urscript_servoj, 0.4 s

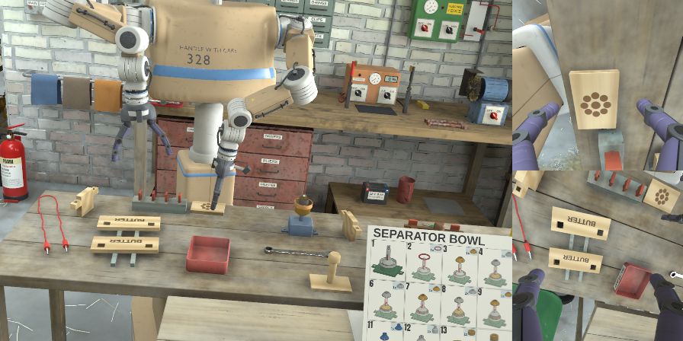R joints 111 40 -118 111 -65 11 70, 369 -263 264, 0 10 -99, 0 99 10, 126, tips 0 -74 146, 0 74 147. L joints 69 -9 -120 87 -52 -18 -14, 224 -14 48, -5 -16 -99, 96 -29 0, 97, tips 0 57 146, 0 -56 146. Torso joints 664. Base. Camera 1776 -400 812, -88 29 -38, 28 96 9
servoj([1.9332, 0.6944, -2.0658, 1.9420, -1.1371, 0.1981, 1.2233]) # right
rq_move(0) # right
set_thumb([0.000, -0.074, 0.146]) # right
set_index([0.000, 0.074, 0.147]) # right
servoj([1.2035, -0.1566, -2.0911, 1.5141, -0.9127, -0.3066, -0.2365]) # left
rq_move(60) # left
set_thumb([0.000, 0.057, 0.146]) # left
set_index([0.000, -0.056, 0.146]) # left
set_torso([0.664])
set_base([0.000, 0.000, 0.0000])

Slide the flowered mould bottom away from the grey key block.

servoj([1.1880, -0.1467, -2.0842, 1.5163, -0.8701, -0.3093, -0.2637]) # left
set_index([0.000, -0.057, 0.146]) # left
set_base([0.000, 0.000, 0.0001])
